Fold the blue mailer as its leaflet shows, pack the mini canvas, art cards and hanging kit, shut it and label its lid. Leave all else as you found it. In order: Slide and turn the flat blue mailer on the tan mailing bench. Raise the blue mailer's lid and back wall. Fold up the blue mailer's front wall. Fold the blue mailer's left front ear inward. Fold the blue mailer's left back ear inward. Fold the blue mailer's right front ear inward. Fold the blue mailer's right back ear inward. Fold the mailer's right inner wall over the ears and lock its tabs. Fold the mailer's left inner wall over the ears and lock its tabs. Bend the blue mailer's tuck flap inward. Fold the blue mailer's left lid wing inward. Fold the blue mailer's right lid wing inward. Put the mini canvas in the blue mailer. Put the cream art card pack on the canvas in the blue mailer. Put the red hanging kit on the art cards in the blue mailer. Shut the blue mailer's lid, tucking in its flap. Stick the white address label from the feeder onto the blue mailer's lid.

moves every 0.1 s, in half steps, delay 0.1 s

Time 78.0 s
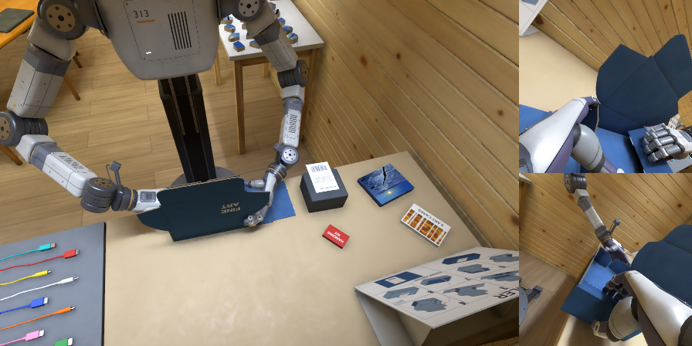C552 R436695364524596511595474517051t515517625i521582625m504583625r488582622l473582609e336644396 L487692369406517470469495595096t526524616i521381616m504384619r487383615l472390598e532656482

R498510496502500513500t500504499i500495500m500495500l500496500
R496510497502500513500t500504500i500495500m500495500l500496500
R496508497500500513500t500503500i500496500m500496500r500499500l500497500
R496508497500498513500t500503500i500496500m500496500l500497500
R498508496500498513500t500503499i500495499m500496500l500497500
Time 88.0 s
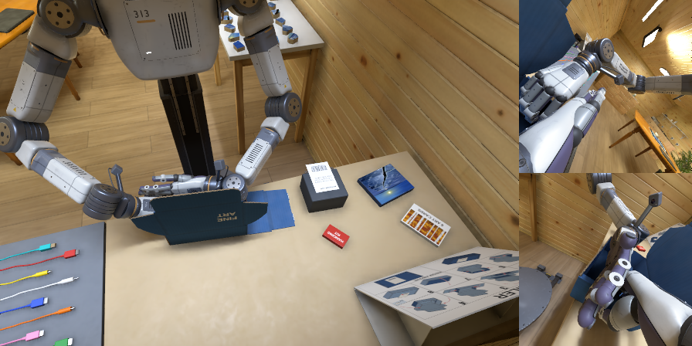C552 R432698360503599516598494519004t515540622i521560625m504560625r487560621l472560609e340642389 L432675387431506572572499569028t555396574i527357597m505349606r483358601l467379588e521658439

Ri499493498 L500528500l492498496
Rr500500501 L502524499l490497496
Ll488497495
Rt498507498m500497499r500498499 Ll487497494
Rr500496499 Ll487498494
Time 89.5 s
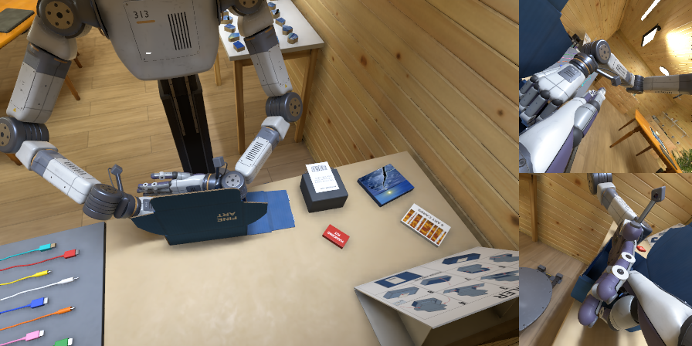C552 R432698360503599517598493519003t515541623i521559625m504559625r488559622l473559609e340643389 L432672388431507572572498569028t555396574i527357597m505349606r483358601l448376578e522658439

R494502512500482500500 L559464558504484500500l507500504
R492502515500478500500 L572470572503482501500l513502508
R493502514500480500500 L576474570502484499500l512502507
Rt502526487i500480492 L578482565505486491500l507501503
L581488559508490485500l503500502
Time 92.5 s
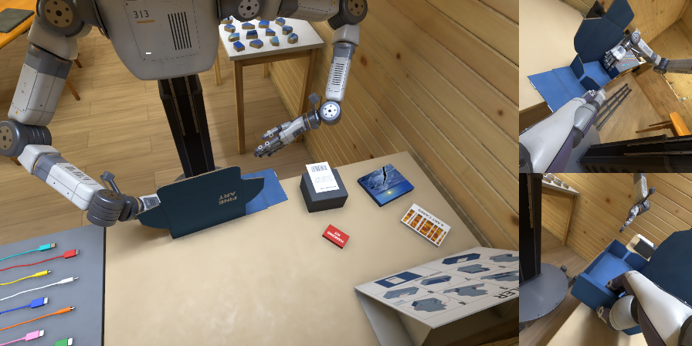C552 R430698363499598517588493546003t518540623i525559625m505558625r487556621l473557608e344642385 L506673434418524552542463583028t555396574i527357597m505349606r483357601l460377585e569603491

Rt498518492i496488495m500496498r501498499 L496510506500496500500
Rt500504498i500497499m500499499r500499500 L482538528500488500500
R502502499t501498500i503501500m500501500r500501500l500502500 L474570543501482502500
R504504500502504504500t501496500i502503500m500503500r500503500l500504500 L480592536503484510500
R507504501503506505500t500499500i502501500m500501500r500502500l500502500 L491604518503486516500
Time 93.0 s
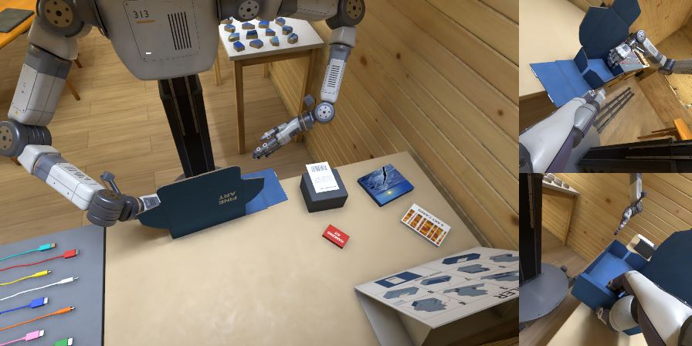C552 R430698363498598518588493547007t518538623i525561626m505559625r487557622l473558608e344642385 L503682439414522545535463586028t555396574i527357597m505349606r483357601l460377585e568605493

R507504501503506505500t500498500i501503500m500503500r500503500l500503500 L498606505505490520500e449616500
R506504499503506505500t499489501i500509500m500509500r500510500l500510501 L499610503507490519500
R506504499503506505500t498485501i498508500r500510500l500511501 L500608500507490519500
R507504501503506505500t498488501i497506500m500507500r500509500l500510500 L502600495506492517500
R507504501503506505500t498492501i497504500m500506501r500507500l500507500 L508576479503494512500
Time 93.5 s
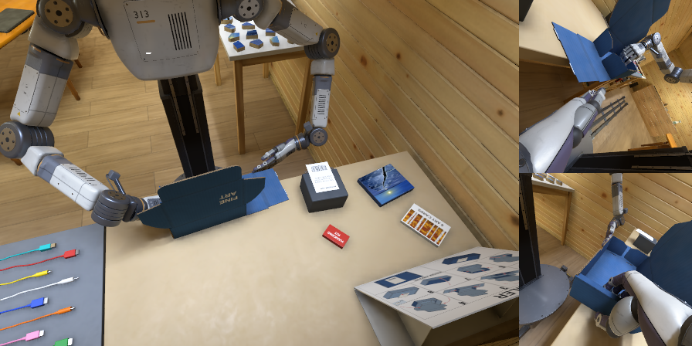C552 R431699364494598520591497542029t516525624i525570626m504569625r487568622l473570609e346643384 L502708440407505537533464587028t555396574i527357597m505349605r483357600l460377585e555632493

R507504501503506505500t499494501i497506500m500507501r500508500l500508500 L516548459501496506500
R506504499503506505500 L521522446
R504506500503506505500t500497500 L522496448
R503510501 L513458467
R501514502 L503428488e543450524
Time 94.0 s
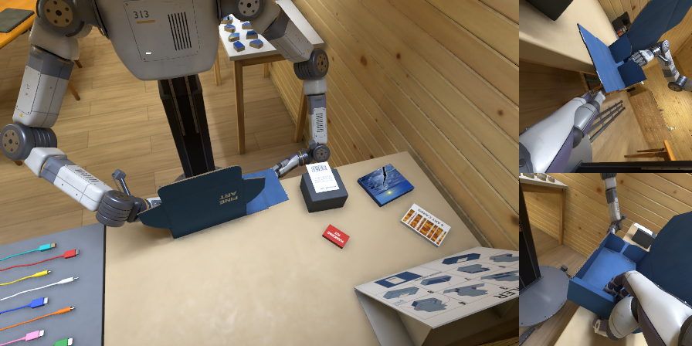C552 R433701364491597523593500537043t515518625i521576626m504576626r487577622l473579609e348643384 L506715429406500535533465588028t555396574i527357597m505349605r483357600l460377585e547645483

R499516503 L492414497498502501500e547438533
R500516500e501500497 L488414497496502500500
R498514501m499501500 L481420493490504498500
L480430490483508497500t501500500
Rr500502501 L484452490475512494500
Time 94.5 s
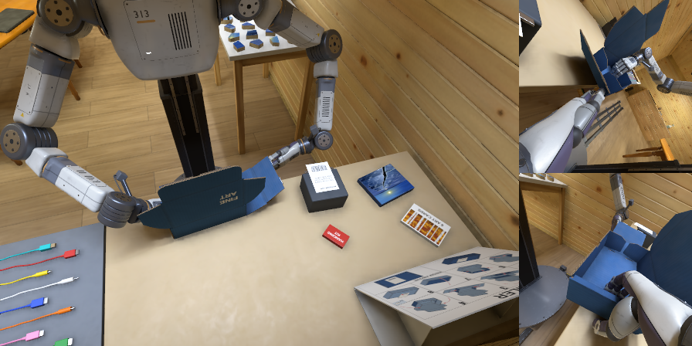C552 R433702364492597522593499537043t515517624i521576626m505575625r488575621l473579609e348643383 L503695428407503537535469589027t553396574i527357597m505349605r483357600l460377585e556632489

Rm499503501 L491472491469514490500t501500500
L495482489464514489500t502500500
Rr500503502 L498482486462514489500t502501500i502500500
L499486485464514489500i503500500
Rr499503502 L499490485463512487500
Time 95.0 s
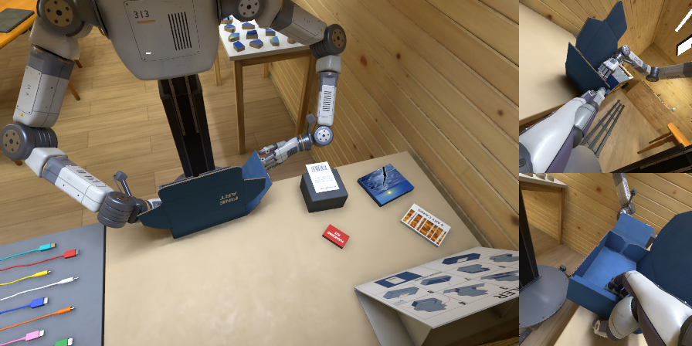C552 R433702364492597522593499537043t515517624i521576626m504575625r488575621l473579609e348643384 L502689426413522544543491590028t555396574i525357597m505349605r483357600l460377585e559628490

Rm500503501r499504501 L500496482463512487500i503499500
L499498480464512486500i503499499e504498489
L500498478464512486500
Rr499504501 L502498477464512486500
Rm500503502 L501498475463512487500
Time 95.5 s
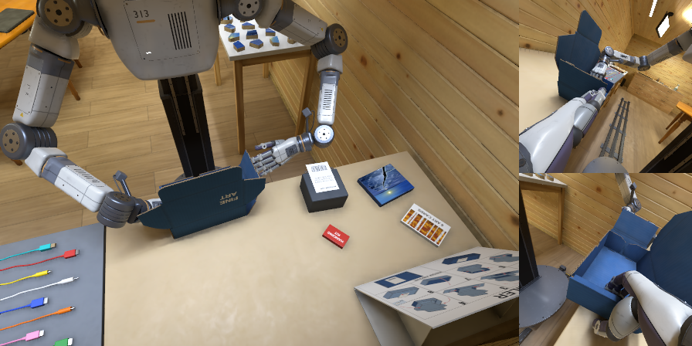C552 R433702364492597522593499537044t515517624i521576626m504576625r488576621l473579609e348643384 L502689422422546542553512584028t556396574i527357597m505349605r483357600l460377585e560628488

L502498472463512487500m500498497
Rr498505502 L502498472464510486500i499500500m501497496
L502500472464508486500
L501502471463508487500m501496494
L501502471463508487500i499500500m501495494
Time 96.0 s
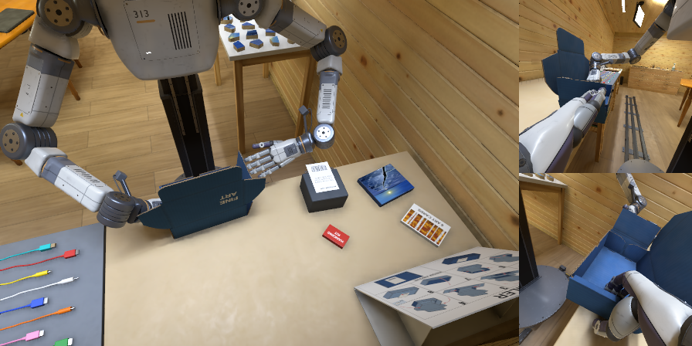C552 R433702364493597522593499537044t515517624i521576626m504576626r487578622l473579609e348643384 L503689415432567530562530572028t556396574i528356596m504350607r483357600l460377585e559629487

Rm500504501 L501500469463508487500m500495493
L501500469464508486500m500495493
Rr499502501 L502500468463508487500m500496493
L504498467463508487500m500496492e497506495
L502500468464508489500m500496492e497506495
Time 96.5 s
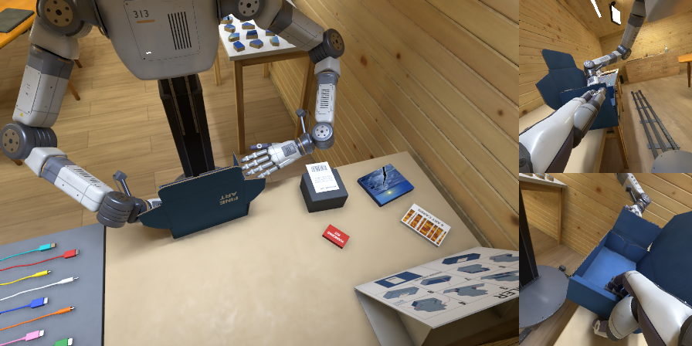C552 R433702364493597522593499537044t515517624i521576626m504576626r487578622l473579609e348643384 L504690406442581510571544555030t556396574i527356596m504347603r483357600l460377585e558632486

Rr499502500 L502498468464506489500m500495491
Rr499501500 L502498466464506489500m500497495
Rm500504501 L501498471466504490500m500499498
L502500481479502492500m500501501
Lm500501502
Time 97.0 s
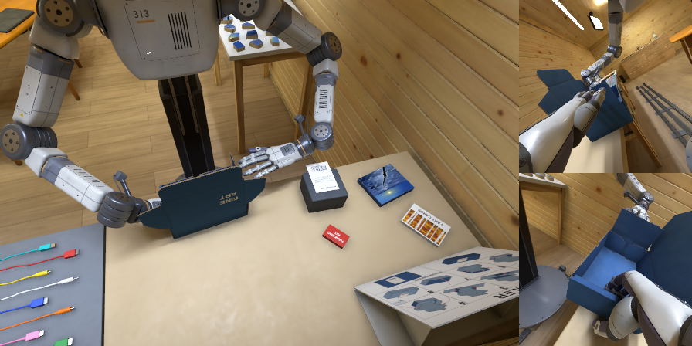C552 R433702364493597522593499537044t515517624i521576626m504576625r487578621l473579609e348643384 L505689398450586487578550537031t556396574i527356596m505344595r483357600l460377585e556634485

Lm500501502
Rm500505501r499500501 Lm500501503
Lm500502504r499497496
Lt506503502i499503503m500503505
Lt521524515i498512513m500510511r500501500l501501501
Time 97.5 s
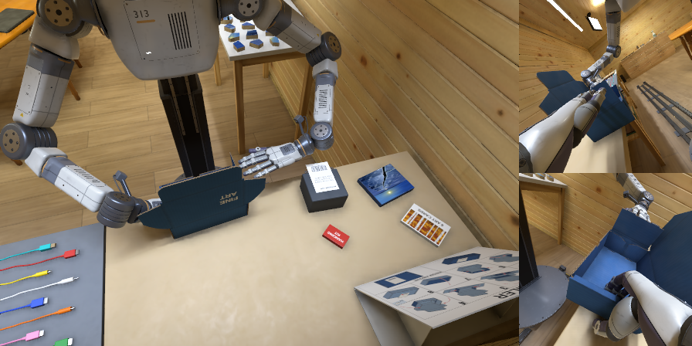C552 R433702364493597522593499537044t515517624i521576626m504577625r487578621l473579609e348643384 L505689398451586486578550536031t556397574i527356597m505344599r483356600l460377585e556634486

Rr500499501 Lt518553534i496522520m499523519r502508508l503504504
Rm500503501 Lt491579545i496530522m499533521r504523517l506508509
Lt447589535i497521513m499530514r504527516l509514513
Lt443565516i498516508m500522508r503522510l509514512
Lt465536500m500516503
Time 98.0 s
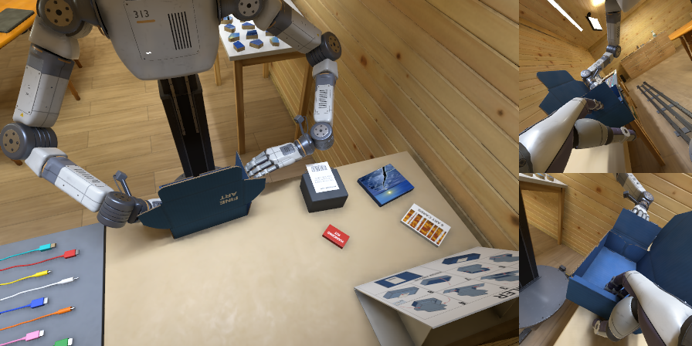C552 R433702364493597522593499537044t515517624i521576626m504577625r487577622l473579609e348643384 L505689398451586486578550536090t542490626i522388622m504383624r487384619l468388597e556634486

Rm499502501 Lt487514497m500513501r500507502l502505503
Lt493504499m500509500r500504501l501501501
Lm500501500r500503501l501501501
Rr500499501 Li500502501m500501500r500502500
L489496490495500504500t499494502i500504502r500506500l500504502
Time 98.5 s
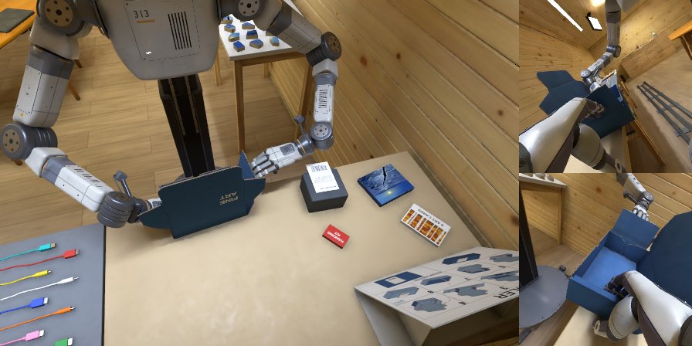C552 R433702364493597522593499537044t515517624i521576626m504577625r487577622l473579609e348643384 L505689398451586486578550536096t515512623i521395624m504397626r487393622l472396602e556634486

Rm500501501 L474488479490502511500t500487503i500507502m500503500
L462482472488502517500t500480504i500510502m500504500l500502501
L458480467487500519500t500501500i500500499m500499500l500501501
L458482467485500520500i500497499l500500501
L458482467484500519500i500496499m500499500r500501500l500498499
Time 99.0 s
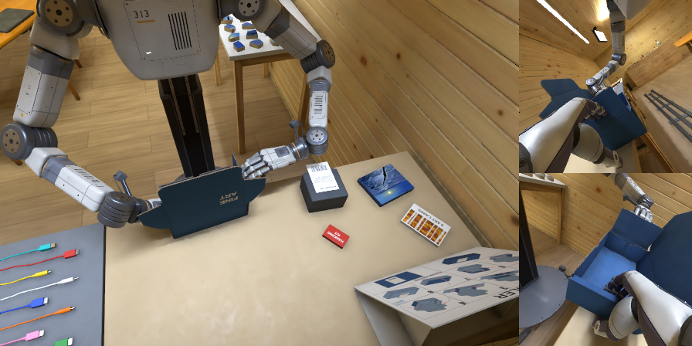C552 R433702364493597522593499537044t515517624i521576626m504577626r488577622l473579609e348643384 L497686392441578479572562531083t515501626i521403626m504401626r487399622l472399604e551640484

L458490472489500514500t500499500i500501500m500502500r500502500l500502501
L455500475t500483503i500509502m500505500r500505500l500504502
L456514481t501472502i499514502m500507500e484518481
Rm499501501 L461520483t502463498i499519500m500508499r500506500l501505502
Rr499500500 L466524485t501480498i500512500m500505500
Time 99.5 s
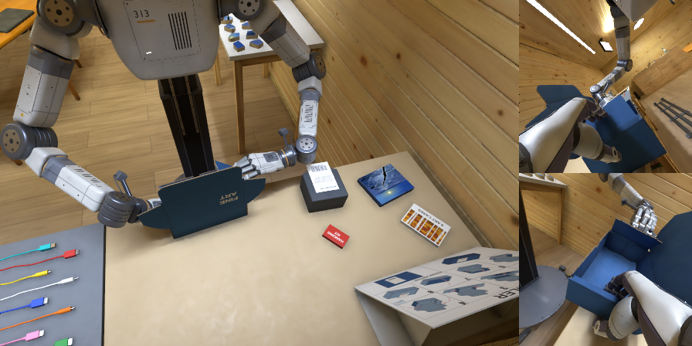C552 R433702364493597522593499537044t515517624i521576626m504577626r488577622l473579609e348643384 L486685386435571475566570526060t515484628i521410627m504408626r488404622l472403606e545648479

L472526487t501483495i500513499m500507500r500505500l500504502
Rm500502500r500501500 L475524490501500493500t498526498i501495498m500499500r500504500l500504502
L475522490506500484500t498528498i501498498m500502500r500507500
Rm500505501r500505501 L480518490511500477500t498533497i501493498m500498500r500503500
Rm500505502 L488512493512500474500t500508499i500496499m500501500r500502500l500501500
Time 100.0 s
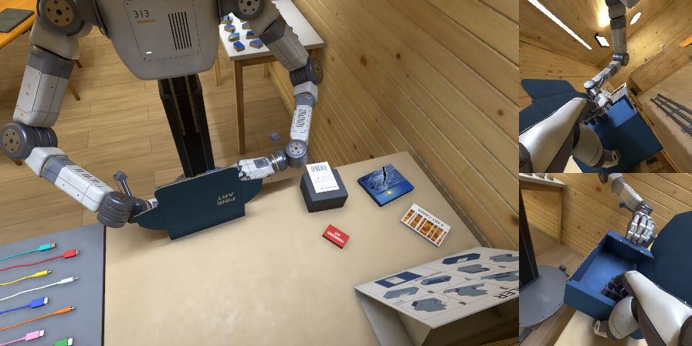C552 R433702364492597522593499537043t515517624i521576626m504574624r488574621l473579609e348643384 L481689384440576476571565528063t515493624i521415625m504414625r488413622l473410609e542650476

Rm500505502r500505501 L494512496514500473500t500496500l499499500
Rr500505502 L496512495515500475500t500495501i500503500m500501500r500501500l500499500
L496512495517502474500t500495501i500504501m500500501r500503500l500501499
Rm499506502r499506502 L496512495518502472500t500499501i500503501m500501500r500506500l500506500
L498514496518502472500t501492501i500504501m500502500
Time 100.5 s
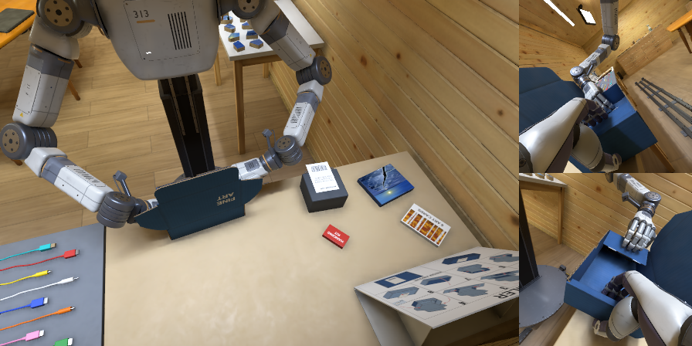C552 R433702364492597522593499536043t515517624i521576626m504575625r488575621l473579609e348643384 L479693383458590487583544534065t515494624i521415625m504413625r488415622l473414609e548646470

Rr499507502 L500514496517500474500t501493500
L503514496513500481500t500494500i500504500m500502500r500501500l500501500
Rm500506502 L503512496511500486500t500495500i500505500m500504500r500501500l500503500
Rr499508501 L503510496508502489500t500495500i500505500m500505500l500504500
L503510496506502490500t500495500i499505500m500505500l500504500
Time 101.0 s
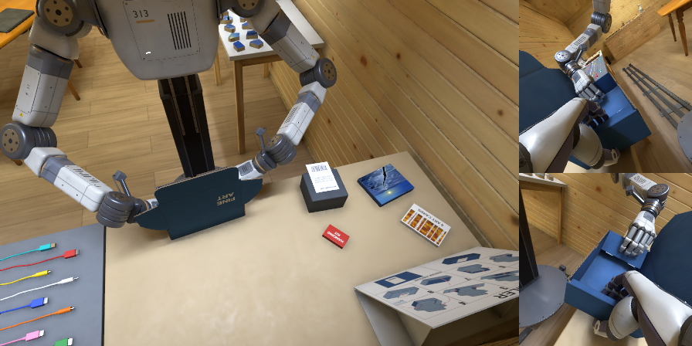C552 R433702364492597522593499536044t515517624i521576626m504576625r488575621l473579609e348643384 L480696383475597498590524538052t515485625i522420626m504417625r488419622l472419609e550643463

L504508498506502490500t500495499i499506500m500505500r500501500l500504500
Rm500506502 L504508498506500490500t500495499i499506499m500505500l500505500
Rr499507501 L504506498506500490500t500496499i500506499m500505499l500505500
L504506498506500490500t500496499i500506499r500501500l500504500
L504506498506502490500t500497500i500505500m500504500l500503500
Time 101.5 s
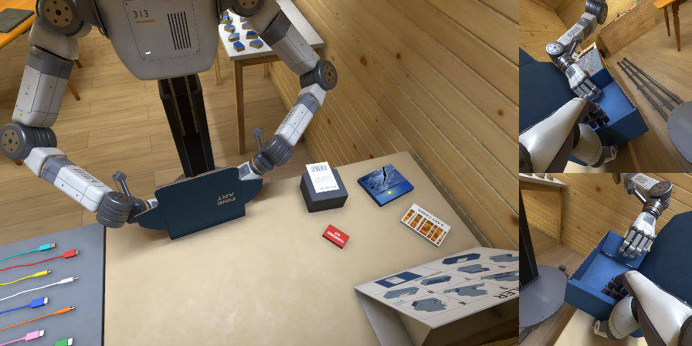C552 R433702364493597522593499536044t515517624i521576626m504576625r487579621l473579609e348643384 L481697383483598503591515538039t515478624i521425625m504423625r488420622l472427609e550643459

Rm499506502 L504506498i500505500
Rr500502501 L504506500505502496500t500498500i500504500m500503500r500501500l500502500
Rr500501501 L504506500t500497500i500504500m500503500l500503500
L504504500504500498500i500504500m500503500
Rm499505501r500500501 L504504500505500496500t500497500i500504500m500503500r500501500l500502500
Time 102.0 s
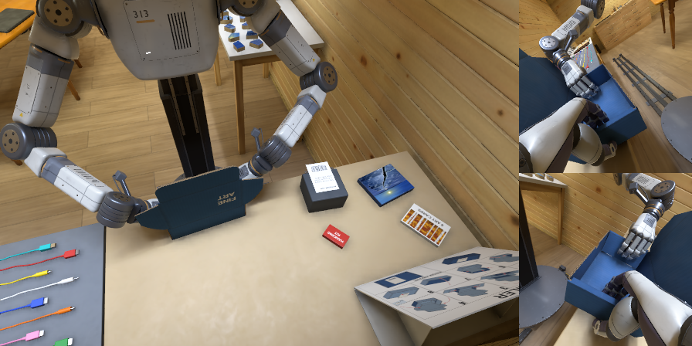C552 R433702364493597522593499537044t515517624i521576626m504577626r487581622l473579609e348643384 L481698384487599507592509537030t516474624i521429625m504428625r488421622l472431609e550643457

Rr500499501 L504504500505500496500t500496499i500505499m500503500l500502500
Rm499504501r500499501 L504504498505500496500t500495499i500506499m500504500r500501500l500503500
Rr500498501 L506504499t500495499i500506499r500501500
Rr500498501 L506502499503500496500t500494499i500506499m500504499
Rm500503501r500497500 L506502499504502498500t500493499i499507499m500504499r500502500l501502500
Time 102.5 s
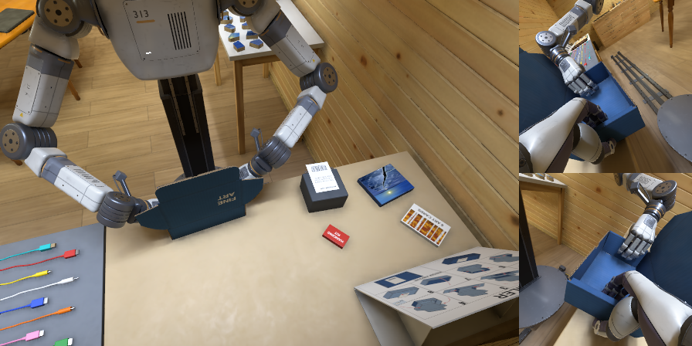C552 R433702364493597522593499537045t515517624i521576626m504578626r487580622l473579609e348643384 L482698384490599510593505537022t516469623i521433625m504431625r488422622l472434609e550643455

L506502499505502497500t500493498i499509498m500505499
Rm500502501r500496500 L509502500504500500500t500492498i499510498m500506499r500502500l500502500
L512502501502498504500t500491497i500511497m500507498r500502500
Rr500496500 L512502501500498504500t500490497i500511497r500502500
Rr500495500 L512504501t501490497i500512497r500502500l500502499
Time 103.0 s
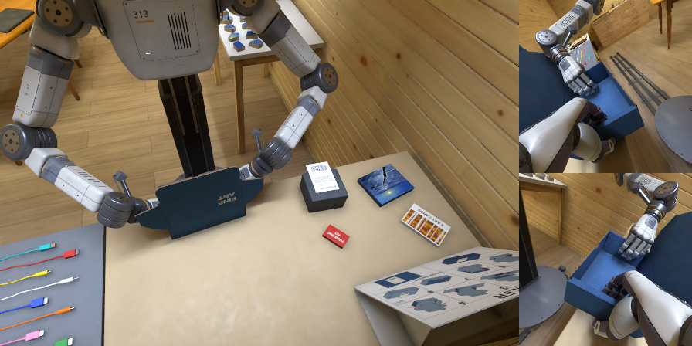C552 R433702364493597522593498537045t515517624i521576626m504578626r487580622l473579609e348643384 L483698384489599512593505537019t516467623i521433625m504432625r488425622l472435610e550643455

Rm500501501r500495500 L510502502501500502500t501489497r500503499l500503499
Rm500500501r500495500 L511502504501500502500t501488496i499513497m501507498
Rm500499501 L510502502t501487495i499513496r500502500l500502500
Rm500498501 L509502500500498500500t501486495i499514495m500508497
Rm500496500 Lt501485495i499515495r500502500
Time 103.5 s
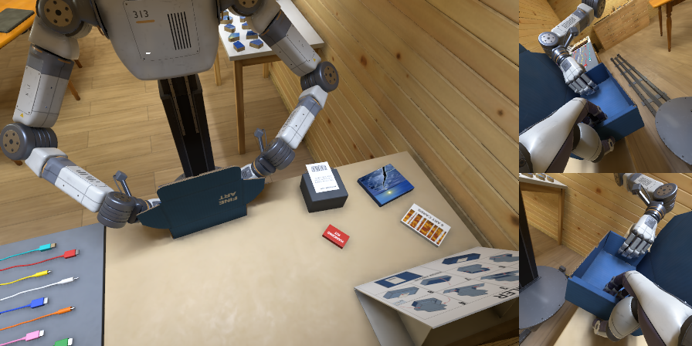C552 R434702364493597522593498537046t515517624i521576626m504580626r488576622l473579609e348643384 L484698384488598512593507537018t516466623i521433626m504432625r488428621l472435609e550642456

Lm500509497r500502500l501503500
Rm500495500r500499499 Lt502484494i500516495r500503500
Lt502483494
Rm500494500 Lt502482493i499517495m501510497r500503500l500504499
Rm500493500r500502500 Lt502481492i499518494r500503499
Lt502480492m500510496r500503499
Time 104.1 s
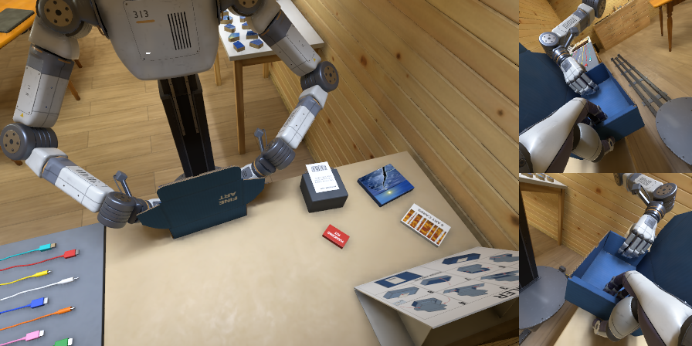C552 R434702364493597523593498537046t515517624i521576626m504580625r488574621l473579609e348643384 L484698384487598512592507537018t516466623i521434625m504432625r488432621l472435610e551642456

Rm500493500 Lt503477490i499520493m500512496
Rr500501501 Lt503475490
Rm499498501 Lt503474489i499520493
Rr499501501 Lt503473488i499520493r500502500
Rm499502501 Lt503472487i499520493m500511496r500503500
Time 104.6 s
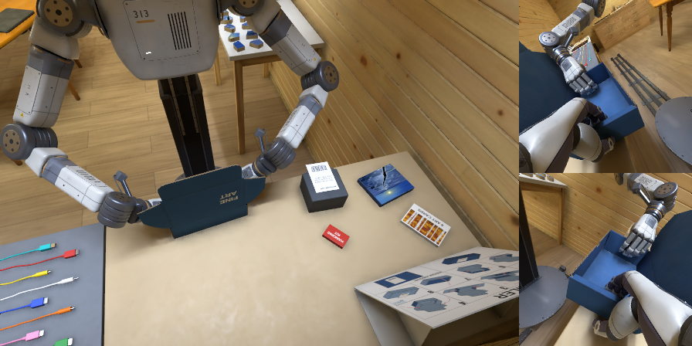C552 R433702364493597522593499537041t515517624i521576626m504571625r488577621l473579609e348643384 L484698385488599512593507537014t516465623i521437625m504435625r488434621l472437609e551642456

Rm500503501 Lt503471487i499520493m500511496l500502500
Rm500504501 L501502497t504471486i499520492r500503499
Rm500505501 Lt504470485i499520492m501510496r500503499l500502500
Rm500506501
Rm500507501r499501501
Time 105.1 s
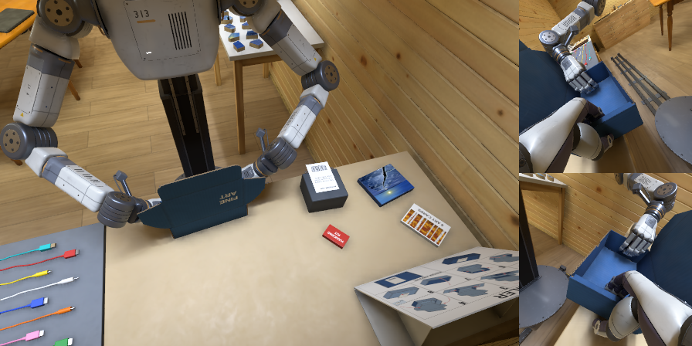C552 R433702364492597522593499537042t515517624i521576626m504572625r488577621l473579609e348643384 L485699385488599512592507538004t516461621i522443624m504441623r488438620l472439609e551642457

Rm500507501
Lt503472486i497518493m500507498r500501500l500502500
Rm500506501
Rr499501502
hold
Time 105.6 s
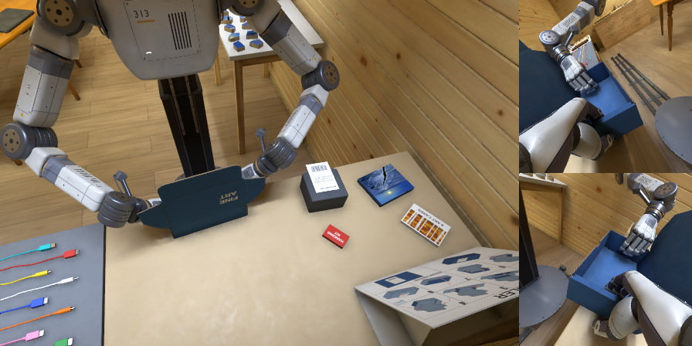C552 R433702364492597522593499537044t515517624i521576626m504577625r488577621l473579609e348643384 L485698385488599512592507538003t516461622i520443625m504442624r488439620l472440609e551642457

Lr500501500l501502499
R496498502m499501501
R494462505
R494426510m500498500
R494402512m501497499r500500499
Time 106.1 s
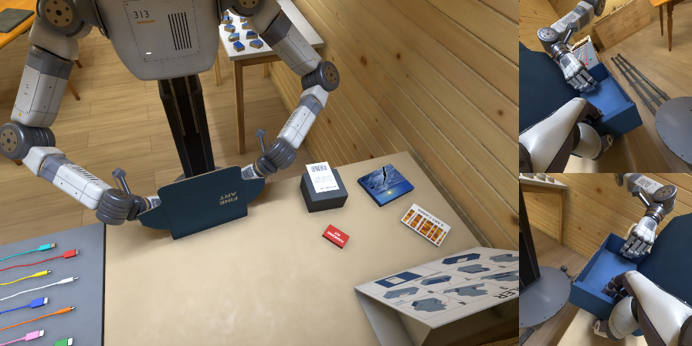C552 R432698365491597522593500537046t515517624i521576626m503580626r487578623l473579609e347642383 L485698384488598512592507538003t516461622i520443625m504442624r488440620l472441609e551642456

R489402514499502498500m501497499r501499499
R477410513497508490500r501499499
R465418510494514483500m500499500
R456426510494520478500
R458438509494518478500
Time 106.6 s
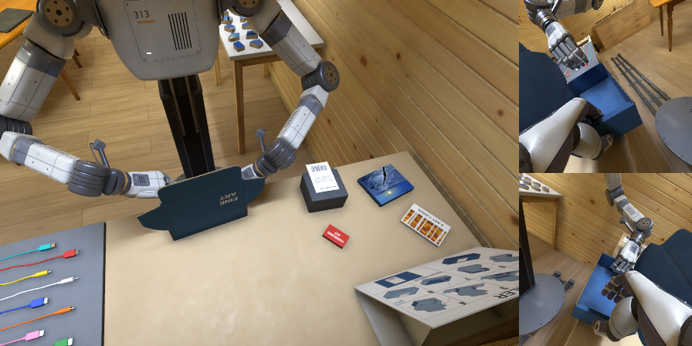C552 R428675368500598519595494531044t515517624i521576626m504577625r488577622l473579609e336635384 L485698384487598512592507538003t516460622i520442625m504442624r488440620l472441609e551642456

R474466506
hold
R504500498500500500500
hold
R500500500
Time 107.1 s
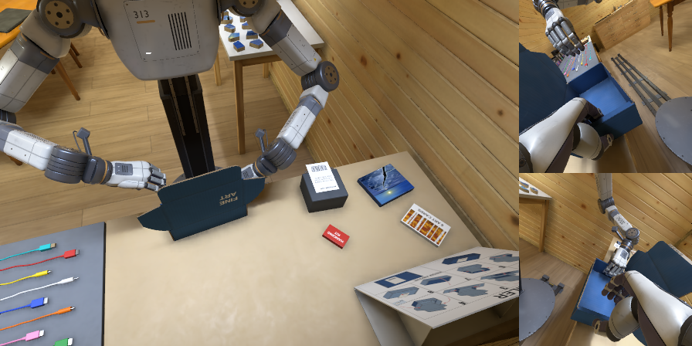C552 R424669369509598517596487525044t515517624i521576626m504576625r488577622l473579609e325629390 L485698384487598512592507538003t516460622i520442625m504442624r488440620l472441609e551642456

Rt509505501i500508500m500502501
Rt537523495i502527497m500520503r499509501l499502500
Rt551545480i503546488m500545498r498530499l496512498 Lt503473486i500519491r500501500l500501500
Rt541561463i505550478m500561484r496549490l492525492
Rt506564455i503534480m500548480r496550480l489536480
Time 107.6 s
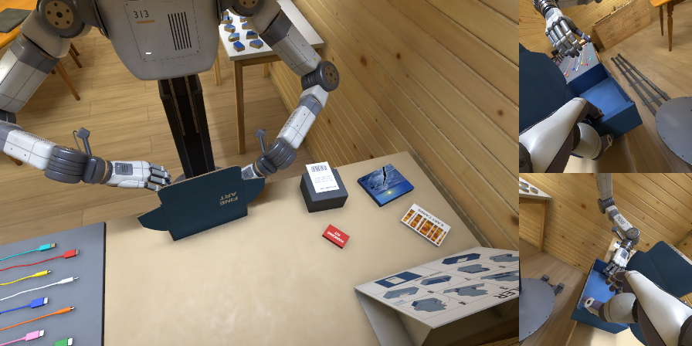C552 R424669369509598517596487525049t562549614i523614619m504611627r486598623l470587608e325629390 L485698384488598512592507538003t516460622i522442625m504442624r488440620l472441609e551642456

Rt486544468r498531483l492529480
Rt488520485i501507493m500510491r499513490
Rt492506497i501506493m500508492r499509491l498507493
Rt496502500l499503497
R494500496509508505500t496502500 L504500485500502500500
